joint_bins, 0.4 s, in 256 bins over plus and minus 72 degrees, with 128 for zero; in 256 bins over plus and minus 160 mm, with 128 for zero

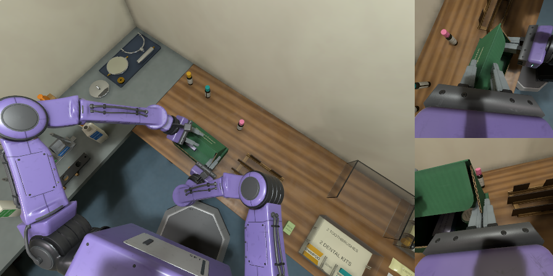R joints 90 -13 42 101 -10 129 104, 451 -6 95, 90 -27 -33, -29 -96 -1, 6. L joints 127 33 27 111 -1 -23 83, 485 90 171, 11 -62 -77, -97 9 -21, 34. Torso joints 817. Base. Camera 274 -57 958, 28 13 -95, 36 -93 -3

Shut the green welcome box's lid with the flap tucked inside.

128 128 128 128 128 128 128 10 125 128 129 125 129 127 128 69 128 128 128 128
